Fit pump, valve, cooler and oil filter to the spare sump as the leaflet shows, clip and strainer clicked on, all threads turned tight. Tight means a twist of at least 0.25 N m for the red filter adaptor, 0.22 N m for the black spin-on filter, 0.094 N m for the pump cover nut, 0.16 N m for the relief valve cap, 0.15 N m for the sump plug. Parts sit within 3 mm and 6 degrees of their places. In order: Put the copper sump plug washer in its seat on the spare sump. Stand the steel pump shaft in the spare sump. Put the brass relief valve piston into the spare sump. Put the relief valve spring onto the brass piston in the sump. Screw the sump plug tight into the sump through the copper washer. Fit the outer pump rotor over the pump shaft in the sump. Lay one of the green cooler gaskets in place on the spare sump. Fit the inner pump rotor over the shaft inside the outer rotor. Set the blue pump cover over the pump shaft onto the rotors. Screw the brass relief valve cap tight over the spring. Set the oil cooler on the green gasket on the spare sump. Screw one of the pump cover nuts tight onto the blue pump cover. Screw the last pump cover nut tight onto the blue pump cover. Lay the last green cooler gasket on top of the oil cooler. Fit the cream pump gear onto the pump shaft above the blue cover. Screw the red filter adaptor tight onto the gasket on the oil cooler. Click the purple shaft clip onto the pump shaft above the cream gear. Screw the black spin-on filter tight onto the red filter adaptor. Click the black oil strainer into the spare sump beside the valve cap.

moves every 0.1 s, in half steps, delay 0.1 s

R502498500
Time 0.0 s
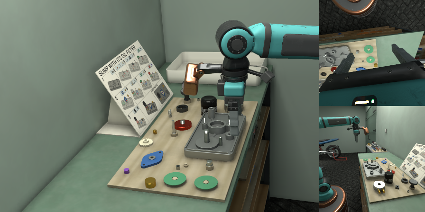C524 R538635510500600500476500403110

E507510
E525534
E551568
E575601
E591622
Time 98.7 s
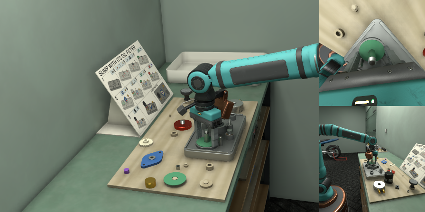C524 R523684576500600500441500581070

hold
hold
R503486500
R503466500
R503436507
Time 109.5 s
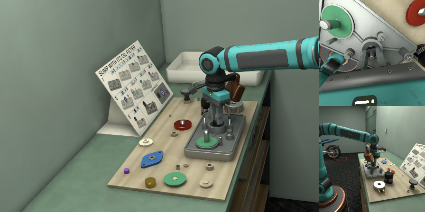C524 R535679601500600500457500590024

hold
hold
R501498498500500500510
R501498498500500500508
hold
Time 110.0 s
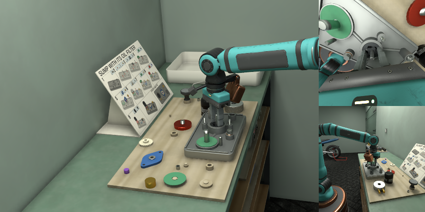C524 R535680601500600500457500590034

hold
R501494498
R499478497
R494458495502496501500
R475438484502492501500
R449428471500488500500
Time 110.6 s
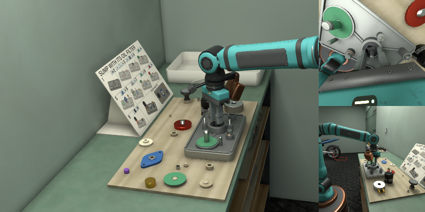C524 R535677600500600500456500590032

R414436453500482500500
R385452439500476500540
R365472427500472500540
R355486423500468500538
R352494420499466502500
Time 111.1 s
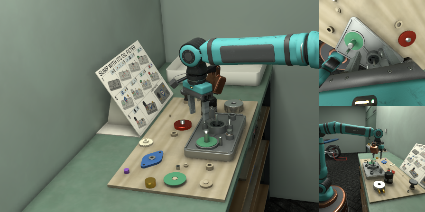C524 R516667591500600501445500583077

R349500419499466502500
R351512421499466502500
R356526423499468502500
R373546432499472501500
R396564443499476501500
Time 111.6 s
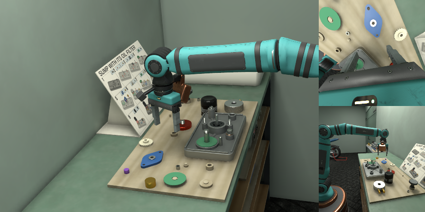C524 R488669576500600500428500569082

R427574459499482501500
R454576474498486501500
R477566485
R489552493
R498532497501498502500
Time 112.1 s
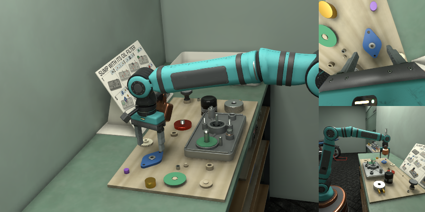C524 R475682570500600500421501561082

hold
hold
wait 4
R501498502
hold
hold
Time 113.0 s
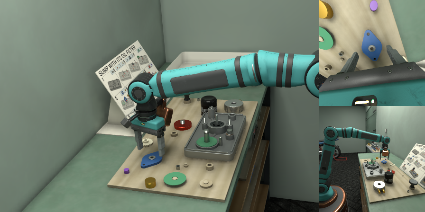C524 R475686570500600500420500560082

R503514500
R503528500
R503540500
R502540499
R502532499
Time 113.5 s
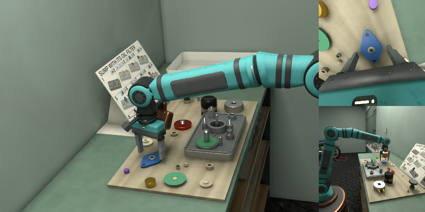C524 R475690570500600500420500560082

R502520499
R502510499
R502504499500500500460
R502500499500500500460
R502500499500500500460
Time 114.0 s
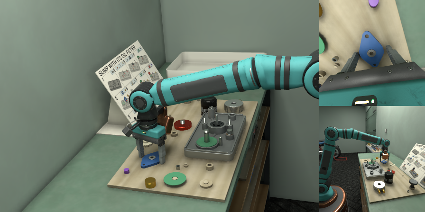C524 R475694570500600500420500560070

R502498499500500500490
R502498499500500500490
R502498499500500500490
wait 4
R504480499500494500500
R508458501500486500500
R518430507500472500500
R533410515500454500500
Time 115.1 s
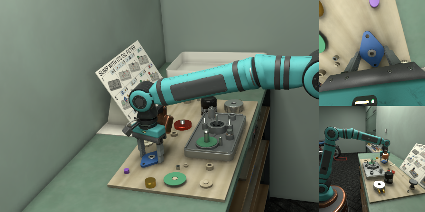C524 R475692570500600500419500559067

R562400531501430502500
R591402544500408500500
R615414557500390500500
R627430562500378500500
R633450567500372500500
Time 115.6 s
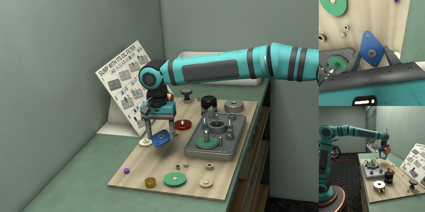C524 R487675576500600500401500516067

R638462568500370500500
R640472569502370500500
R641480568502376501500
R634486564502390501500
R622490559501406498500
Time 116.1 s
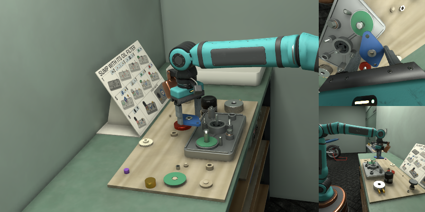C524 R513668589500600500423499437067

R605494551501426499500
R588496541502446499500
R565504530500464500500
R542506520500478500500
R524508510
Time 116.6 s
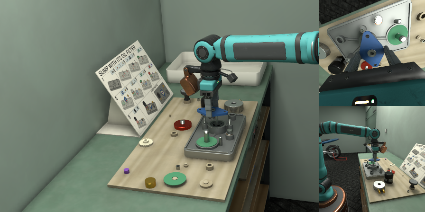C524 R532667599500600500462500408067

hold
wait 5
R501498497
hold
hold
hold
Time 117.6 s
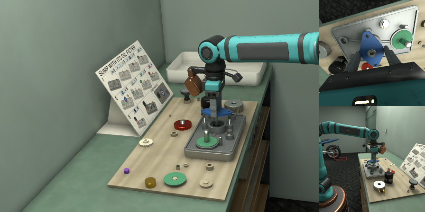C524 R535669601500600500466500406067

R503500497
R503504497502500499500
R503508497
R501510497
R501510497
R501512497
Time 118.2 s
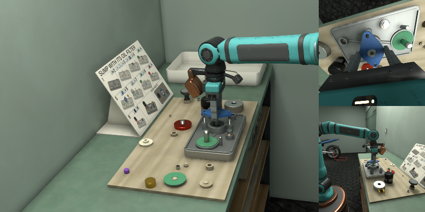C524 R535670601500600500466500406067

R501512497
R501512497
R501512497
R501512497
R501512497
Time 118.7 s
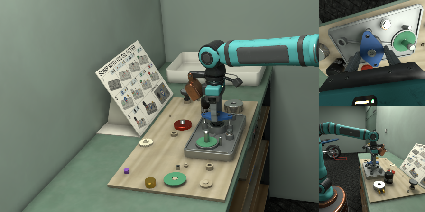C524 R535673601500600501466501406067

R501512497
R502512499
R502512499
R502512499
R501512497
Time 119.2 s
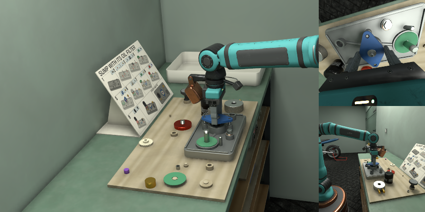C524 R535676601500600501466501406067

R501512497
R501512497
R501512497
R501508497
hold
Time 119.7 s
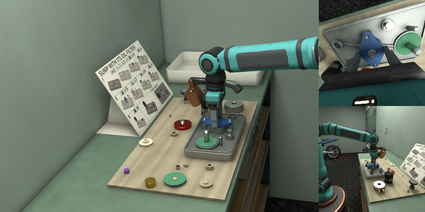C524 R535679601500600500466501406067

hold
R502500499500500500510
R502500499500500500509
hold
hold
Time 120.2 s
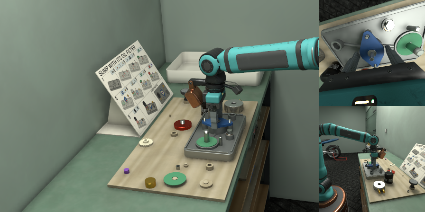C524 R535680601500600500466500406076

R501494497
R501478497
R498458494
R487436481
R472426463
R444436433
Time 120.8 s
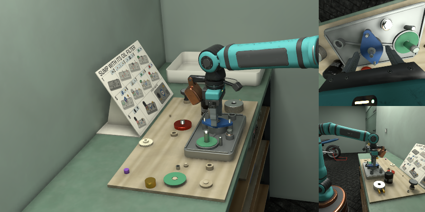C524 R535675600500600500466500406076

R420454407500500500472
R402476386
R392488377
R391496373
R389496372
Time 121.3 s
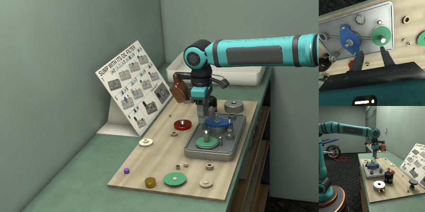C524 R520667584501600501466501406048

R388498372
R388498370
R389498372
R389502372
R391508373
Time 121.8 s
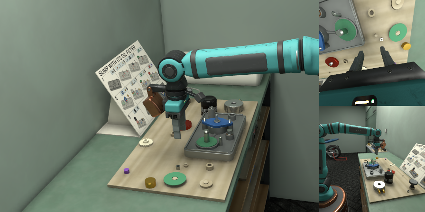C524 R499667560501600501466501406048

R394518376
R405536389
R420552407
R443566435
R464570458
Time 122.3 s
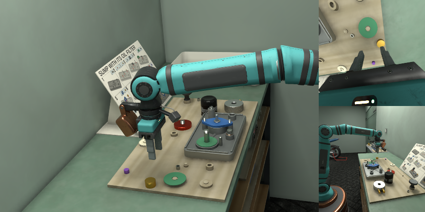C524 R479671537501600501466501406048

R481562477
R492550490
R499530496
R502514499
hold
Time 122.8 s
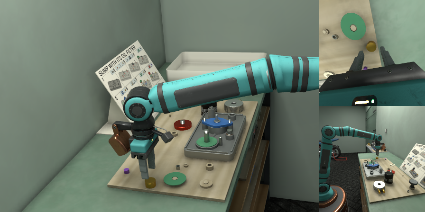C524 R474682532500600501466501406048

hold
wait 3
R503498501
R503498503
hold
hold
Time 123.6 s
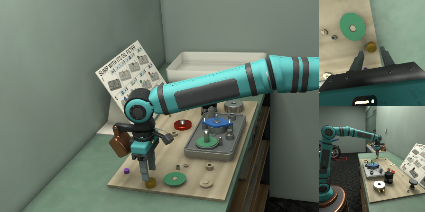C524 R474684532500600501466501406048

hold
hold
R503514501
R503532501
R503544501
R503544501
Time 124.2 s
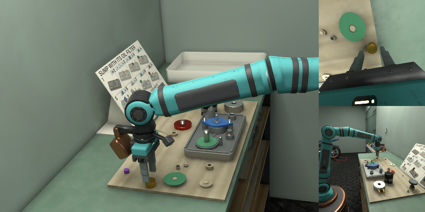C524 R474687532500600501466501406048

R502534499
R502524499
hold
R502506499498500501460
R503500501498500501460
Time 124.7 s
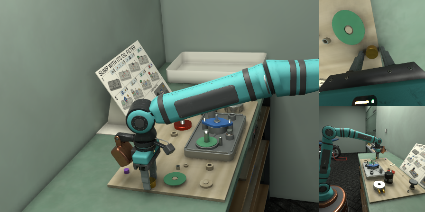C524 R474693532500600500466501406046

R503498501500500500465
hold
hold
hold
R503480501500496500500
R504458505500490500500
